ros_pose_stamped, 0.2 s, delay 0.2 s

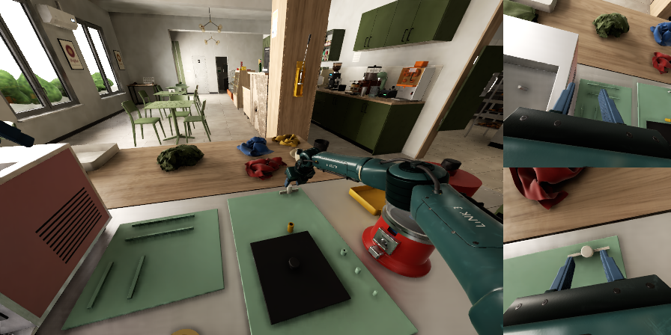R 701 -333 77, 47 2 -88, 5 -100 0, 48. L 512 380 413, 64 0 -77, 0 -100 0, 45. Base. Camera 118 -19 531, 85 -18 -50, -20 -98 0
right_pose: {position: {x: 0.7011, y: -0.3326, z: 0.0770}, orientation: {x: -0.970, y: -0.022, z: -0.243, w: 0.006}}
right_gripper: {position: 0.0477}
left_pose: {position: {x: 0.5125, y: 0.3799, z: 0.4132}, orientation: {x: -0.940, y: 0.001, z: -0.341, w: 0.000}}
left_gripper: {position: 0.0447}
base: {forward: 0.0000, left: 0.0000, turn_left: 0.000}

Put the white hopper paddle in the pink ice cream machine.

right_pose: {position: {x: 0.7138, y: -0.3325, z: 0.0517}, orientation: {x: -0.970, y: -0.024, z: -0.242, w: 0.007}}
left_pose: {position: {x: 0.5123, y: 0.3800, z: 0.4133}, orientation: {x: -0.940, y: 0.000, z: -0.342, w: 0.001}}
base: {forward: 0.0000, left: 0.0002, turn_left: 0.000}
